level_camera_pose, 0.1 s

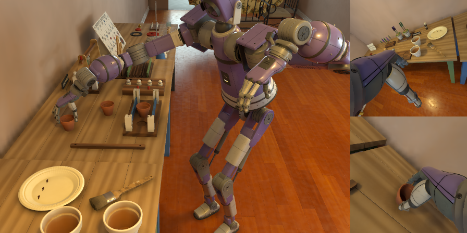R -480 804 1268, 0 100 0, -99 0 -14, 59, tips 18 14 127, 24 87 128, 2 88 126, -13 99 122. L 241 471 857, 0 100 0, 83 0 56, 96, tips 15 12 123, 21 -106 124, 4 -106 125, -13 -107 122. Base. Camera 1663, 1 53 85, 100 -1 0
R380701567500600500401500486059t500500500i500500500m500500500r500500500 L560618464500600500583500556096t500500500i500500500m500500500r500500500 B500500500

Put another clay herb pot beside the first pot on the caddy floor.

R380701567500600500401500486043t500518499i500491500m500491499
